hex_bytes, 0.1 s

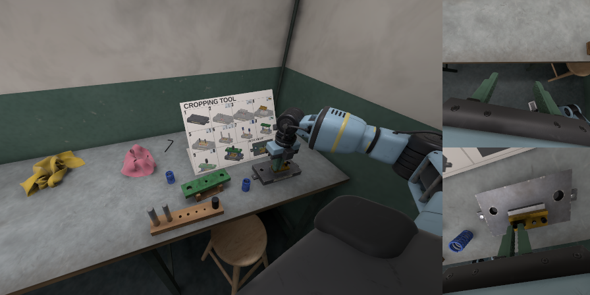R 220 482 472, 0 100 0, 95 0 32, 8. L -469 400 44, -5 89 46, 99 0 10, 68. Base. Head -32 39. Camera 546, 0 63 78, 100 0 0

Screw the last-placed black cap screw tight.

8007F7800800802A10FFF800800800800800800620800800800800800
